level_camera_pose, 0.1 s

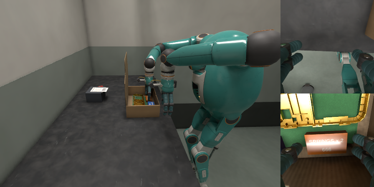R 60 454 952, -1 100 0, -4 0 100, 83, tips 0 -51 146, 12 49 147, -12 49 147. L 122 352 611, 1 100 0, -4 0 100, 83, tips 0 51 145, 12 -49 147, -12 -50 146. Base. Camera 495, 0 42 91, 100 -1 0
R515614488499600500496500600083t500500500i500500500m500500500 L530588403501600500496500600083t500500500i500500500m500500500 B500500500

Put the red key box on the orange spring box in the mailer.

R515600489499600500496500600090t500496500i500504500m500504500 L531588403501600500496500600084m500499500
